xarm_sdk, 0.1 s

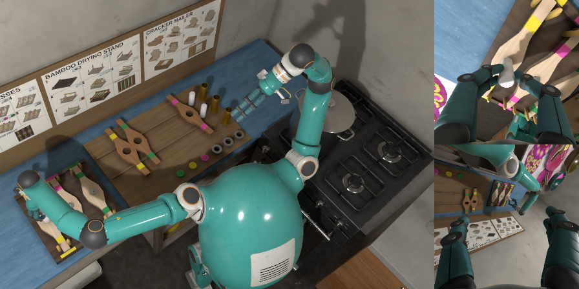R 182 37 636, 0 67 -75, -64 58 51, 126, tips 0 -75 146, 12 74 147, -12 74 147. L 301 707 116, -1 3 -100, 74 -67 -3, 17, tips 0 20 145, 12 -12 146, -12 -17 146. Base. Camera -447 533 1600, 46 -32 -83, -39 -91 13
right.set_servo_cartesian([182.0, 37.3, 635.8, 145.6, 25.2, -148.3])
right.set_gripper_position(850)
right.move_thumb(0.0, -74.9, 145.6)
right.move_index(11.5, 73.7, 146.7)
right.move_middle(-11.5, 73.7, 146.7)
left.set_servo_cartesian([300.9, 707.4, 116.2, -178.3, -0.9, 47.6])
left.set_gripper_position(115)
left.move_thumb(0.0, 19.6, 145.0)
left.move_index(11.5, -12.4, 146.0)
left.move_middle(-11.5, -16.8, 146.0)
base.move(0.0, 0.0, 0.0)

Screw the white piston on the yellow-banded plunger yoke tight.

right.set_servo_cartesian([181.6, 37.0, 635.8, 145.6, 25.3, -148.3])
right.move_index(11.5, 73.6, 146.8)
right.move_middle(-11.5, 73.6, 146.8)
left.set_servo_cartesian([298.0, 707.6, 114.2, -178.6, -0.4, 18.0])
left.set_gripper_position(14)
left.move_thumb(0.0, -0.6, 136.8)
left.move_index(11.5, 1.9, 140.1)
left.move_middle(-11.5, -2.0, 140.7)
base.move(-0.1, 0.0, 0.0)
